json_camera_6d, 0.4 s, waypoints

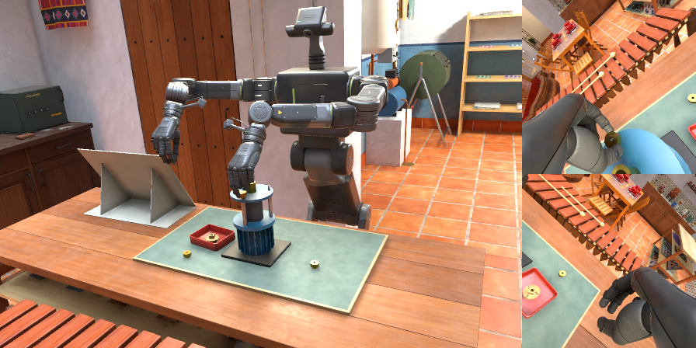R -291 -49 1414, 7 94 33, -33 34 -88, 11, tips 15 34 124, 24 60 125, 6 60 125, -10 40 66, -21 39 60. L -54 49 1219, 8 94 33, 51 -33 80, 8, tips 16 -30 124, 15 -64 125, 6 -43 69, -10 -40 61, -21 -39 55. Base. Camera 1519, -7 -94 -33
{"right": {"position": [-0.291, -0.049, 1.414], "rotation": [0.940, 0.046, -0.338, -0.334, 0.335, -0.881], "gripper": 0.011, "thumb": [0.015, 0.034, 0.124], "index": [0.024, 0.060, 0.125], "middle": [0.006, 0.060, 0.125], "ring": [-0.010, 0.040, 0.066], "little": [-0.021, 0.039, 0.060]}, "left": {"position": [-0.054, 0.049, 1.219], "rotation": [-0.856, -0.108, 0.506, 0.511, -0.325, 0.796], "gripper": 0.008, "thumb": [0.016, -0.030, 0.124], "index": [0.015, -0.064, 0.125], "middle": [0.006, -0.043, 0.069], "ring": [-0.010, -0.040, 0.061], "little": [-0.021, -0.039, 0.055]}, "base": [0.000, 0.000, 0.000]}

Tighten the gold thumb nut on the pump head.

{"right": {"position": [-0.291, -0.049, 1.414], "rotation": [0.940, 0.046, -0.339, -0.334, 0.335, -0.881], "gripper": 0.011, "thumb": [0.015, 0.034, 0.125], "index": [0.024, 0.060, 0.125], "middle": [0.006, 0.059, 0.126], "ring": [-0.010, 0.040, 0.066], "little": [-0.021, 0.039, 0.059]}, "left": {"position": [-0.055, 0.048, 1.219], "rotation": [-0.256, -0.308, 0.916, 0.964, -0.157, 0.216], "gripper": 0.000, "thumb": [0.016, -0.041, 0.121], "index": [0.017, -0.053, 0.122], "middle": [0.006, -0.043, 0.065], "ring": [-0.010, -0.041, 0.057], "little": [-0.021, -0.040, 0.052]}, "base": [0.000, 0.000, 0.000]}
